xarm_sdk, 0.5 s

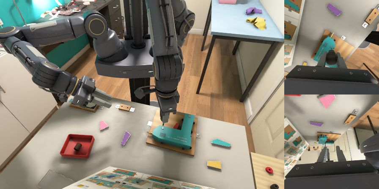R 412 -134 163, 0 78 -62, -100 0 0, 30. L 470 76 128, -2 3 -100, -100 -9 1, 31. Base. Camera 850 -16 616, -72 2 -70, 6 100 -2
right.set_servo_cartesian([412.3, -133.8, 163.2, 179.8, 51.5, -90.3])
right.set_gripper_position(228)
left.set_servo_cartesian([470.1, 76.1, 127.8, 179.2, 1.8, -84.7])
left.set_gripper_position(239)
base.move(0.0, 0.0, 0.0)

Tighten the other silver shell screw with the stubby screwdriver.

right.set_servo_cartesian([412.2, -133.8, 163.2, 179.7, 51.5, -90.3])
left.set_servo_cartesian([471.8, 77.3, 129.6, 179.5, 1.9, -27.5])
left.set_gripper_position(0)
